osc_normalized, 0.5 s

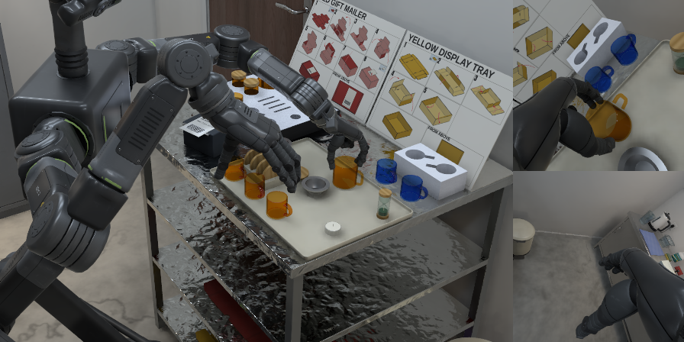R 430 -358 414, 0 0 -100, 100 0 0, 96, tips 15 -12 123, 21 106 124, 4 106 125, -13 107 122, -28 104 102. L 584 270 69, 0 0 -100, -91 -42 0, 57, tips 15 -10 124, 24 -82 126, 6 -82 125, -9 -40 63, -21 -39 57. Base. Camera 550 -1325 1036, -10 84 -53, 99 12 0

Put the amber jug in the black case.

[0.000, -0.002, -0.001, 0.000, 0.000, 0.000, -1.00, 0.000, 0.000, 0.000, 0.000, 0.000, 0.000, 0.000, 0.000, 0.000, 0.000, 0.000, 0.000, 0.000, 0.000, 0.000, -0.051, 0.156, 0.377, 0.000, 0.002, -0.014, 0.12, 0.000, 0.000, 0.000, 0.001, 0.013, -0.005, 0.000, 0.019, -0.007, -0.006, 0.000, -0.024, -0.003, -0.005, -0.022, 0.000, 0.000, 0.000]
